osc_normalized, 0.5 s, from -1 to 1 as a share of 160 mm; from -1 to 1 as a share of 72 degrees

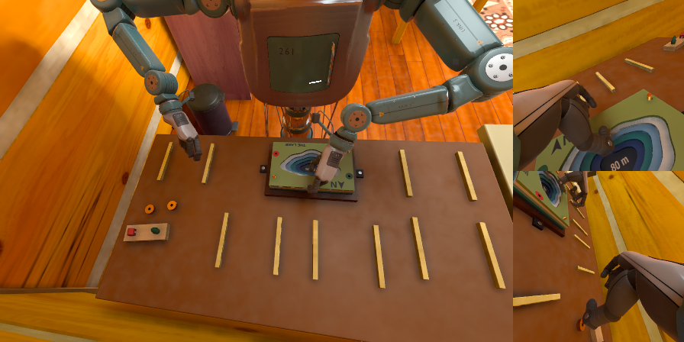R 415 -325 137, 45 -10 -89, 65 72 25, 32, tips 16 14 109, 16 80 109, 6 44 74. L 444 39 68, 0 -41 -91, -100 7 -3, 29, tips 16 -17 107, 16 -77 108, 6 -45 63. Base. Camera 745 -11 722, -44 -16 -89, -11 99 -12

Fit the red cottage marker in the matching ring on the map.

[0.000, 0.000, 0.000, 0.000, 0.000, 0.000, 0.32, 0.000, 0.000, 0.000, 0.000, 0.000, 0.000, 0.000, 0.000, 0.000, -0.002, -0.001, 0.104, 0.000, 0.000, 0.000, 0.42, 0.000, 0.000, 0.000, 0.001, 0.005, -0.006, 0.000, 0.007, 0.060, 0.000, 0.000, 0.000]
